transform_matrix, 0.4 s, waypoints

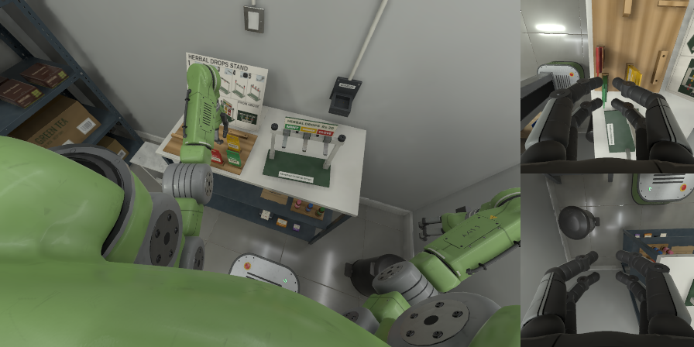R 400 -464 150, 0 0 -100, 0 100 0, 25, tips 18 -20 147, 18 20 147, -18 21 147, -18 -20 146. L 517 345 192, 0 2 -100, 100 0 0, 13, tips 18 14 146, 18 -14 146, -18 -14 147, -18 14 147. Base. Head 19 61. Camera 95 21 793, 46 16 -87, 33 -94 0
right matrix: -1.000 0.004 -0.003 0.400 0.004 1.000 -0.002 -0.464 0.003 -0.002 -1.000 0.150; gripper: 0.025; thumb: 0.018 -0.020 0.147; index: 0.018 0.020 0.147; middle: -0.018 0.021 0.147; ring: -0.018 -0.020 0.146
left matrix: -0.002 1.000 -0.001 0.517 1.000 0.002 0.023 0.345 0.023 -0.001 -1.000 0.192; gripper: 0.013; thumb: 0.018 0.014 0.146; index: 0.018 -0.014 0.146; middle: -0.018 -0.014 0.147; ring: -0.018 0.014 0.147
base: 0.000 0.000 0.000
head: 0.334 1.061

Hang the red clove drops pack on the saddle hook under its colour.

right matrix: -1.000 0.004 -0.004 0.400 0.004 1.000 -0.002 -0.464 0.004 -0.002 -1.000 0.150; thumb: 0.018 -0.020 0.146; index: 0.018 0.021 0.147; ring: -0.018 -0.020 0.147
left matrix: 0.010 1.000 -0.001 0.496 1.000 -0.010 -0.001 0.379 -0.001 -0.001 -1.000 0.158; gripper: 0.012; index: 0.018 -0.013 0.146; middle: -0.018 -0.014 0.146
